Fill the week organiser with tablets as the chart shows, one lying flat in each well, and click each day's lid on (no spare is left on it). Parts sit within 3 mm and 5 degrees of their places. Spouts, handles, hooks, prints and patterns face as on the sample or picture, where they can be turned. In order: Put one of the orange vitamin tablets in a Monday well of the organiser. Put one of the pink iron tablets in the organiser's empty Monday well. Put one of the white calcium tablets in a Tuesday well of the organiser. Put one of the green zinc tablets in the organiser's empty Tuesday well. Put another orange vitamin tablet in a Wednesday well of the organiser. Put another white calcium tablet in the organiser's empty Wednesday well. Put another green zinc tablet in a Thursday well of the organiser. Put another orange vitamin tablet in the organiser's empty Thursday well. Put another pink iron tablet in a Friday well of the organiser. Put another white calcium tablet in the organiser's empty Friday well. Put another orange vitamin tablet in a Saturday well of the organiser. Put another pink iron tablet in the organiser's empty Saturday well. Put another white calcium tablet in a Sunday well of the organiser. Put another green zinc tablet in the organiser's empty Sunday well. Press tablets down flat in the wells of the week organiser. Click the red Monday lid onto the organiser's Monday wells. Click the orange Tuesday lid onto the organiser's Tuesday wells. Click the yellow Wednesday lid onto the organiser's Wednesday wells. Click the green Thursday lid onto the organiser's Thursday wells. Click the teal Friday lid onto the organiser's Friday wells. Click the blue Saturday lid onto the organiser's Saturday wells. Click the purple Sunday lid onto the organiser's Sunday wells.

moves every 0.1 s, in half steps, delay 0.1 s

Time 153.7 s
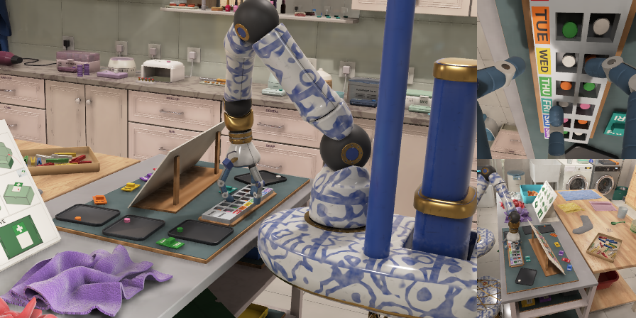C515 R510640677513599501444507582069t500457645i535521645m462522646e509523617

R501480503i502501501
R502472505i500501500
R504474509i499500499
R505482512
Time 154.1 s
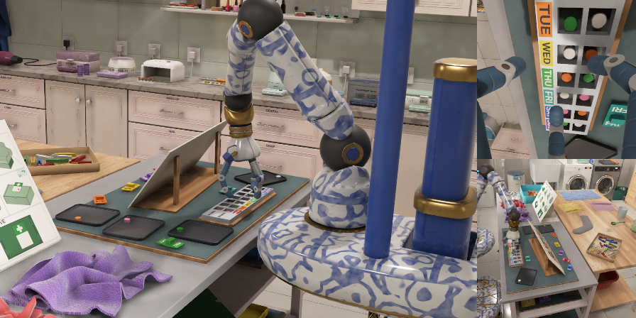C515 R510636678513599501444507582071t500457645i538522646m462522646e511522615

hold
hold
hold
R498496486
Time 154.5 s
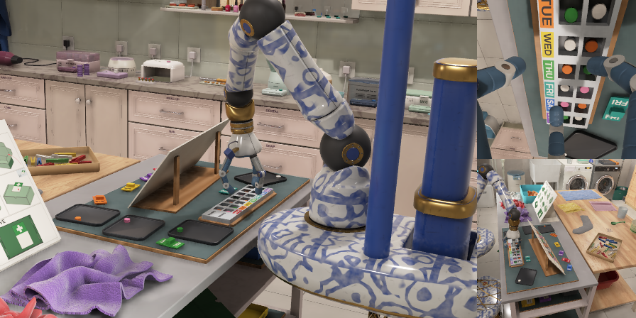C515 R511634679514599501444507582071t500457645i538522645m462522646e511521616

R498494470
R495498448
R493506431e519490454
R492508428e519494451
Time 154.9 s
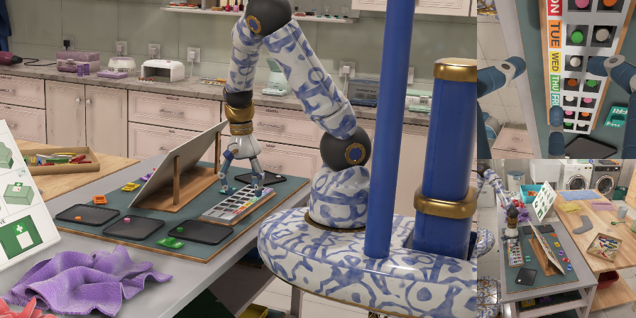C515 R510634671513599501444507582071t500457645i538522645m462522646e514519611

R494510438e516496461
R496518460e503502481
R498526478498500499500e489506499
R500526491
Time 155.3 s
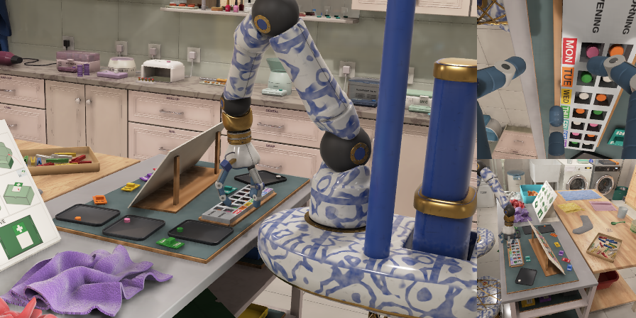C515 R509636660513599502444506582071t500457645i538522645m462522646e517518603

R499518497
R500510500
hold
hold
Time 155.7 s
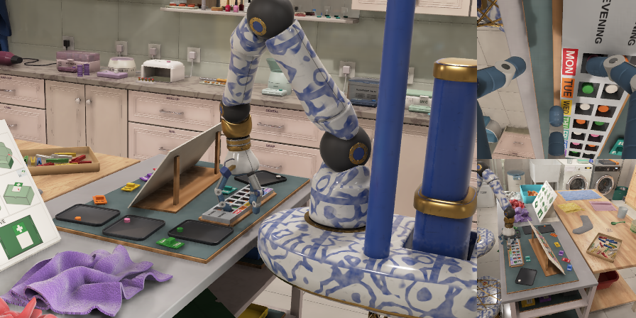C515 R508640659514599501444507582070t500457645i537521645m462522646e515519604

R503502499
R504502497i501501502
R505502498
R504498497
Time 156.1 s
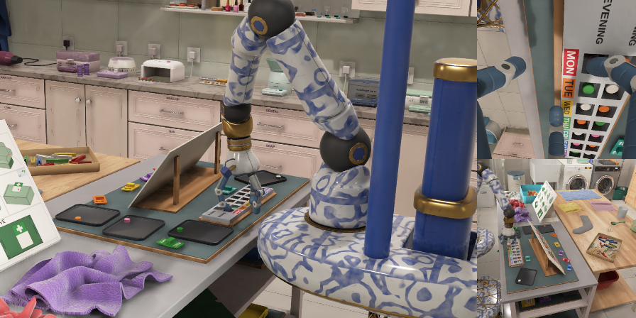C515 R509640659513599501444507582070t500457645i537522645m462522646e516519604

R503492499
R504480502
R503472506i500499500
R504476509
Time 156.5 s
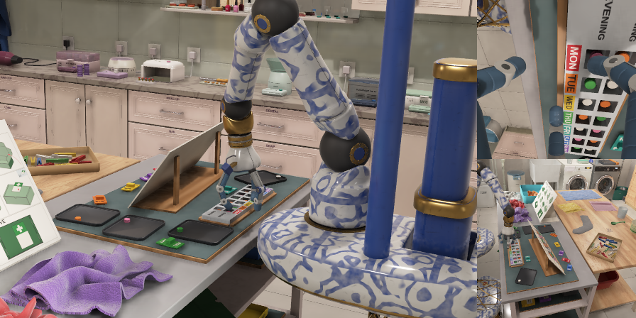C515 R509638658514599501444507582071t500457645i538522646m462522646e517518604

R504482509i499499499
R503490506
hold
hold
